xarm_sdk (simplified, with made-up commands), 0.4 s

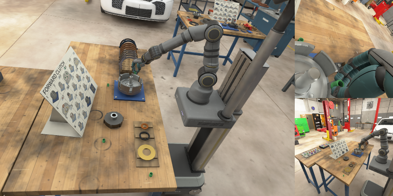R 454 -150 1000, 1 -2 -100, 65 -76 3, 8, tips 13 29 104, 19 49 104, 5 49 105. Base. Camera 590 887 1660, -18 -75 -63, -98 9 17
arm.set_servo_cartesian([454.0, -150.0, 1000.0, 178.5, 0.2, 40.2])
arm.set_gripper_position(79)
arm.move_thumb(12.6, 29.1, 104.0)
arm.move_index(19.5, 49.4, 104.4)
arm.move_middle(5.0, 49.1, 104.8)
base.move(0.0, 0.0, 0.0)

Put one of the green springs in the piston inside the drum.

arm.set_servo_cartesian([454.3, -145.2, 944.5, 178.7, 0.0, 40.3])
arm.set_gripper_position(0)
arm.move_thumb(12.9, 35.2, 102.2)
arm.move_index(18.9, 46.7, 103.5)
arm.move_middle(4.9, 46.2, 103.9)
base.move(0.0, -0.2, 0.0)
